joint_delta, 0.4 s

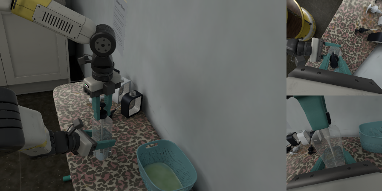R joints 7 71 31 105 3 -52 136, 753 109 805, 84 34 -43, 38 -93 0, 57. L joints 0 52 10 66 -19 65 -54, 737 103 926, -1 0 -100, 94 34 -1, 31. Camera 553 -577 1467, 37 75 -55, 92 -38 9

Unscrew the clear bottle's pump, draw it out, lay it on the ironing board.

R500501500501499496500496 L444495391502596485945469
